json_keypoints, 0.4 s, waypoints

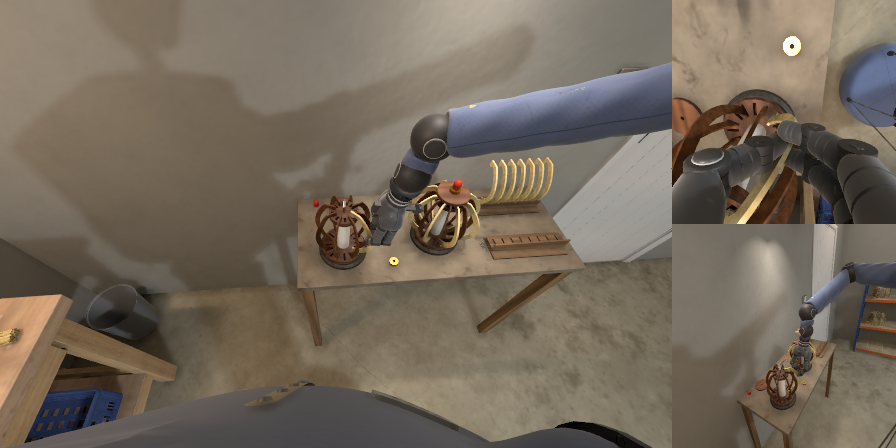R 616 -40 185, 5 22 -97, -98 -15 -8, 0, tips 0 -8 175, 15 3 175, -15 9 178. Base. Head 8 53. Camera 131 4 869, 60 8 -80, 14 -99 0
{"arm": {"points": [610.0, -66.7, 302.2, 625.4, -38.8, 186.1, 605.7, -41.9, 184.5], "thumb": [0.0, -8.2, 175.1], "index": [15.2, 2.8, 175.1], "middle": [-15.2, 9.0, 177.5]}, "base": [0.0, 0.0, 0.000], "head": [0.136, 0.921]}

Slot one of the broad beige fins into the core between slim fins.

{"arm": {"points": [610.0, -67.4, 293.4, 625.3, -39.4, 177.3, 605.7, -42.5, 175.6], "thumb": [0.0, -1.2, 172.1], "index": [15.2, -1.3, 173.0], "middle": [-15.2, -6.0, 169.5]}}
